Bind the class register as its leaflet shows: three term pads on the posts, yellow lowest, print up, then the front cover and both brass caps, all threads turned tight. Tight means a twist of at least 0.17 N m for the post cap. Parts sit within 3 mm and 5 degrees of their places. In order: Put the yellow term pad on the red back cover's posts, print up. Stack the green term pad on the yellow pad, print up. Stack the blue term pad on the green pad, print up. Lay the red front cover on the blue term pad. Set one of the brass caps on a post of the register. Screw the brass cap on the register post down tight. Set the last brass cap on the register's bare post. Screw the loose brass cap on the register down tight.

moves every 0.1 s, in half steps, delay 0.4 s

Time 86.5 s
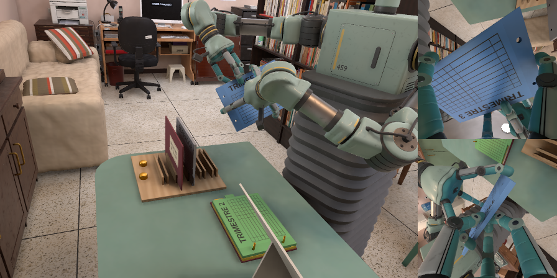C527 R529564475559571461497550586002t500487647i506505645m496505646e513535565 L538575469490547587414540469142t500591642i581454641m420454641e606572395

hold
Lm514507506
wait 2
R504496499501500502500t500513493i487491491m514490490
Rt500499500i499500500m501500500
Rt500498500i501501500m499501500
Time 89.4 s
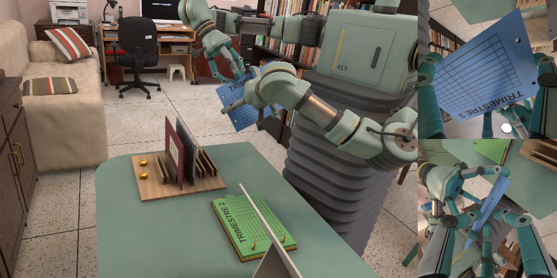C527 R525560477558572461497549587025t500479647i518510647m482510647e513532566 L538575468489548587414540468142t500589642i579455641m422456642e607572395

R459518488525542507500 L507534441476464476500
R460520487525542507500 L509536439475462474500
R459520488526542509500 L509536439473462475500e518484476
R459520488526544509500 L509536439473462475500
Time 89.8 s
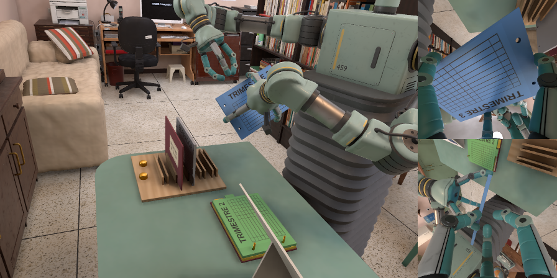C527 R518560477550577460510541591025t500479647i518510647m482510647e513530566 L538580462483557580423544453142t500589642i579455641m422456642e610571390

R459522488526544509500 L507536441473464475500
R459522488526544509500 L507536441473464475500
R458522486526544509500 L507536441473462475500
R458520486526544509500 L507536439473462475500
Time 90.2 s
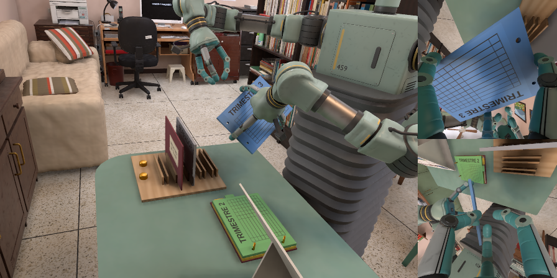C527 R510564476538584461530529591025t500479647i518510647m482510647e512529564 L539586453477570568441545433142t500589642i579455641m422456642e614569386

R460522485526544509500 L507536439473462475500
R460520485526542509500 L507538439473462475500
R460520487526542509500 L507536439473462475500
R459520488526542509500 L507536439473462475500
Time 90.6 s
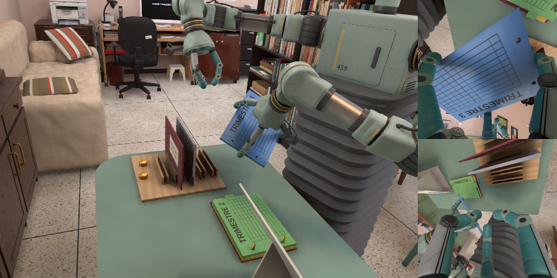C527 R503568474526590466549518585025t500479647i518510647m482510647e511527560 L539593443475582552462541417142t500589642i579455641m422456642e615565383

R458522486526544509500 L505536440473462475500
R458522486526544509500 L505538440473462475500
R458522486526544509500 L505538442475464474500
R458522486526544509500 L505538440475464474500
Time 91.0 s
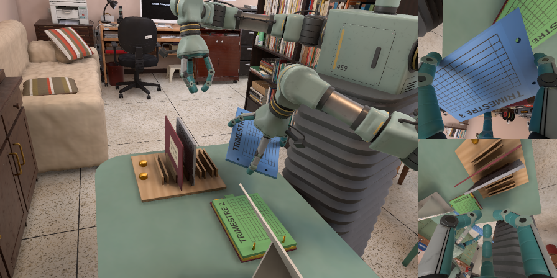C527 R496571472515595474567510574025t500479647i518510647m482510647e510526554 L540599433478591535485533407142t500589642i579455641m422456642e614561382

R458522486526544509500 L505538440473462475500
R460520485525540507500 L505536442473464475500
R464518486523538508500 L505532448477468478500
R472514490519530507500 L506526456480474481500
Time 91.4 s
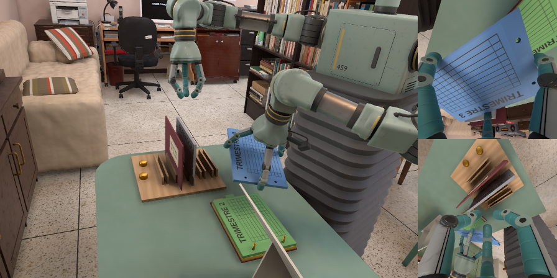C527 R489575470506599485582504557025t500479647i518510647m482510647e509524546 L540606424486597519508520402142t500589642i579455641m422456642e612557382

R481508493514522504500 L503516470486480488500
R489504497509514503500 L505508482491486492500
hold
hold
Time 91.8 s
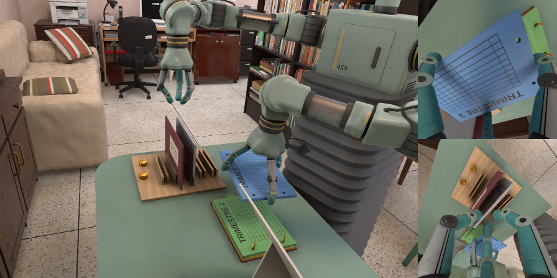C527 R482579468501600496592500539025t500479647i518510647m482510647e508523536 L541612415496600505527505404142t500589642i579455641m422456642e608555384

L504498499t501491503m514506505
Lt501491503
Lt501492503m514506506
Lt501492503
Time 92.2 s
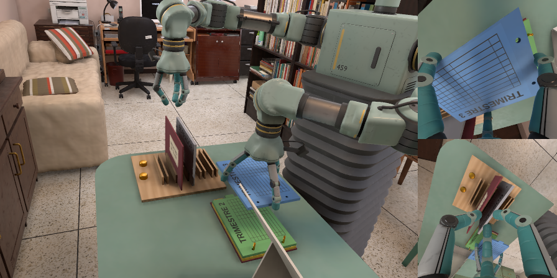C527 R480580468500600500594500533025t500479647i518510647m482510647e509522533 L541614412500600501532501405142t500589642i579455641m422456642e607554385

L502496499
Lt501492503m515507506
L502504499500500500500t501492503
L502520499t501492503
L501538498t501492503m515506506
L499554498t501492503
L499556498498500501500t501492503
L502548499t501492503
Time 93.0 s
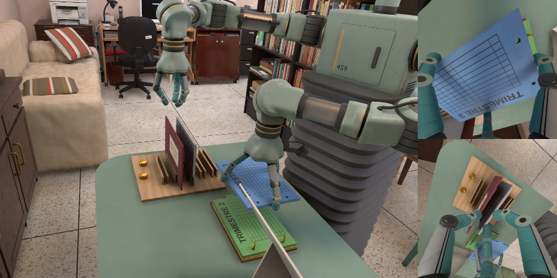C527 R480580468500600500594500533025t500479647i518510647m482510647e509522533 L541614412500600500533501405142t500588642i579454641m422455642e607555385

L504532499t501492503
L504516499500500500500t501492503
R504496499 Lt501492503
Lt501492503
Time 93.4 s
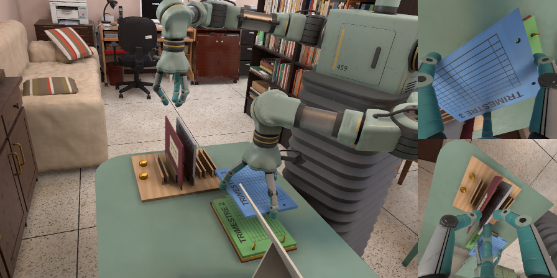C527 R480580468500600500594500533025t500479647i518510647m482510647e509522533 L540622412500600500533500405142t500588642i579454641m422455642e607560387

Lt501492503
Lt501492503
Lt502492503
Lt502492503
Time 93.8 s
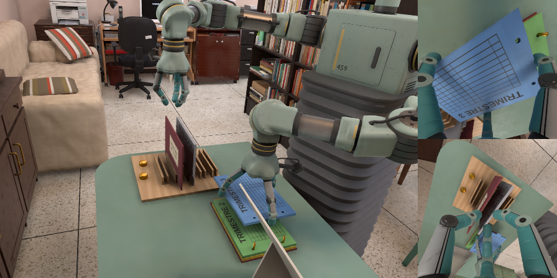C527 R480580468500600500594500533025t500479647i518510647m482510647e509522533 L540626412500600500533500405142t500588642i579454641m422455642e607561388

Lt502492503
Lt502492503
Lt502492503
Lt502492503i486505505m515507506
Lt502492503
Lt502492503
Lt502492503
L502494501t502493503i486506506
Lt502493503
Lt502493503
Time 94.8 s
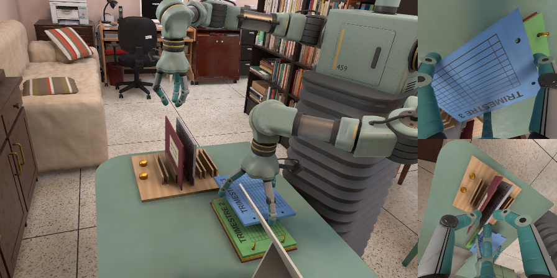C527 R480580468500600500594500533025t500479647i518510647m482510647e509522533 L540626412500600500533500405142t500588642i579454640m422455642e607561388

Lt502492503
Lt502492503
Lt502492503
Lt502492503
L503496497t502493503
L502496493t502493503
L503498482t502493503
L502498466t502492503
L502500451501502502500t502492503
L502502443t502492503
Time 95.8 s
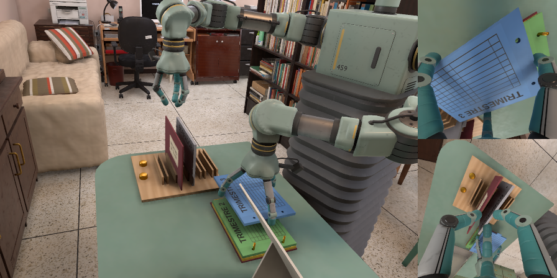C527 R480580468500600500594500533025t500479647i518510647m482510647e509522533 L540625412500600500532500405142t500588642i579454640m422455642e607561388

L501504441t502493503i485506506
L500506452t502493503
L502506464t502493503
L503508476t502493503
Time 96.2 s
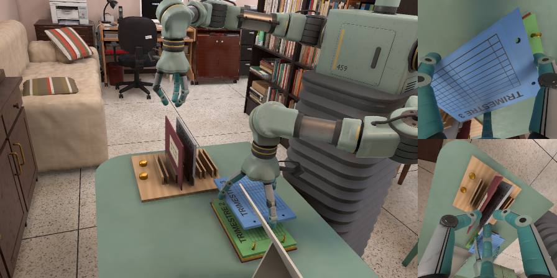C527 R480580468500600500594500533025t500479647i518510647m482510647e509522533 L540626407500600500532500405142t500588642i579454640m422455642e608560386

L504508486t502492503
L504510493t502492503
L503510497t502492503m515506506
L502510499t502493503
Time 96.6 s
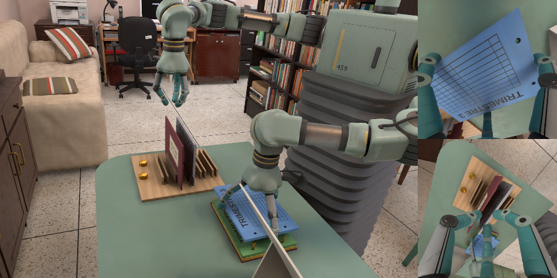C527 R480580468500600500594500533025t500479647i518510647m482510647e509522533 L540627399500600500532500405142t500589642i579454640m422455642e609560385

L502508499t502493503
L502506499t502493503i485506507
L504504499t502493503
Lt502493503
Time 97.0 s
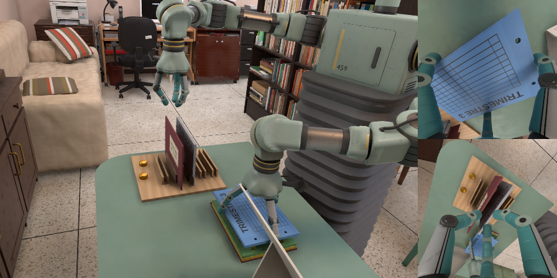C527 R480580468500600500594500533025t500479647i518510647m482510647e509522533 L540629398500600500532500405142t500588642i579454640m422455642e609561386

Lt502493503
Lt502493503
Lt502493503
Lt502493503
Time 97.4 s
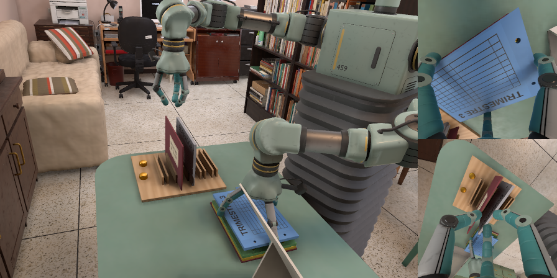C527 R480580468500600500594500533025t500479647i518510647m482510647e509522533 L540631398500600500532500405142t500589642i579454641m422455642e609562386

Lt502493503
L502498501t502492503
L502500501t502493503
L502504501t502493503
L502510501t502493503
L504514501t502493503
L504514501t502493503
L504510501t502493503
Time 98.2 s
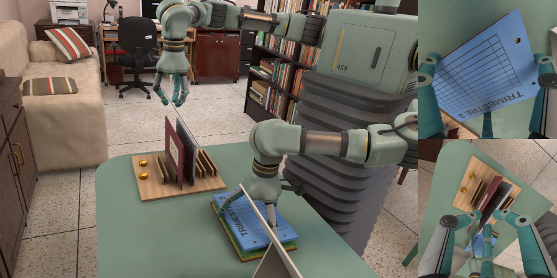C527 R480580468500600500594500533025t500479647i518510647m482510647e509522533 L540632398500600500532500405142t500589642i579454641m422455642e609562386

Lt502493503
L502500499t502493503
Lt502493503
Lt502493503
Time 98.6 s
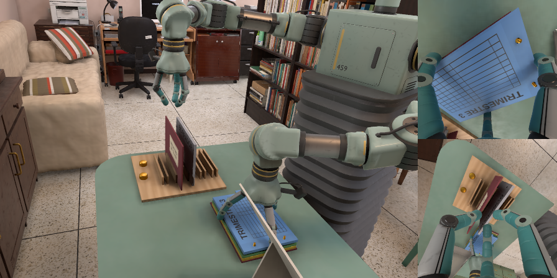C527 R480580468500600500594500533025t500479647i518510647m482510647e509522533 L540634398500600500532500405142t500589642i579454641m422455642e609564387

Lt502493503
Lt502493503
Lt502495502i489504505m511505505
Lt501498501i496501502m504502502
Lt500501499i501500499m499500499
Lt500502498i502499498m498499498
Lt500504498i503498498m497498498
Lt500505497i503498497m496497497
Lt500512491i510494493m490494493
Lt500511492i508495494
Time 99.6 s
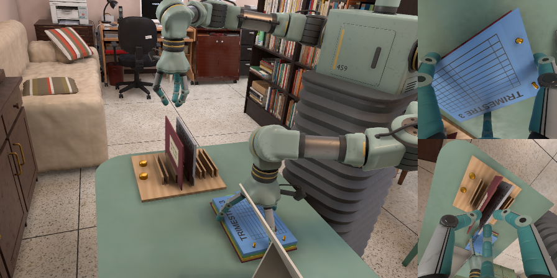C527 R480580468500600500594500533025t500479647i518510647m482510647e509522533 L540635398500600500532500405142t500590641i580454640m421455641e609564387

Lm493496495
Li502499498m497498497
Lt500501499
hold
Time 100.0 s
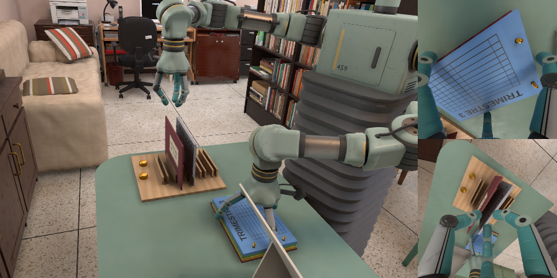C527 R480580468500600500594500533025t500479647i518510647m482510647e509522533 L540635398499600500532500405142t500598636i586450636m415451636e609564387

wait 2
L502494501
L502484501
L502470501
L504450501502500501500
L505434503502502501500
L504422507506506505500
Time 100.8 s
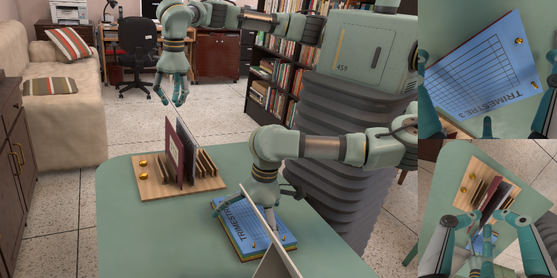C527 R480580468500600500594500533025t500479647i518510647m482510647e509522533 L540635398500600500532500405142t500604631i590448633m411448633e609564387

L504418513511512507500
L507418523516520512500
L507420529521526514500
L509424535524532518500
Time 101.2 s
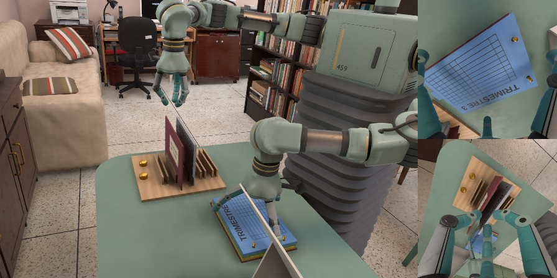C527 R480580468500600500594500533025t500479647i518510647m482510647e509522533 L540628398499600501531501405142t500604631i590448633m411448633e610559384

L507426538527534521500
L506428540528536523500e526502484
L506428540528536523500
L506428542530536522500
